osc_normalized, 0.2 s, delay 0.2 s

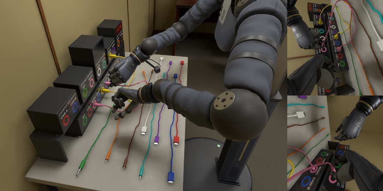R 539 137 170, 79 0 -62, 0 100 0, 3, tips 14 34 125, 16 58 126, 7 45 64, -10 42 57, -22 42 52. L 476 284 139, 63 42 -66, -56 83 0, 12, tips 15 -27 124, 15 -66 126, 7 -43 74, -10 -40 66, -21 -39 60. Base. Camera 265 830 673, 15 -77 -61, -98 -19 0

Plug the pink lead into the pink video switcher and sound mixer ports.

[0.067, 0.005, -0.014, 0.010, 0.089, -0.023, 1.00, 0.000, 0.000, 0.000, 0.000, 0.000, 0.000, 0.000, 0.000, 0.000, 0.000, 0.000, 0.000, 0.000, 0.000, 0.000, 0.000, 0.000, 0.000, 0.000, 0.000, 0.000, 0.74, 0.000, 0.000, 0.000, 0.000, 0.000, 0.000, 0.000, 0.000, 0.000, 0.000, 0.000, 0.000, 0.000, 0.000, 0.000, 0.000, 0.000, 0.000]
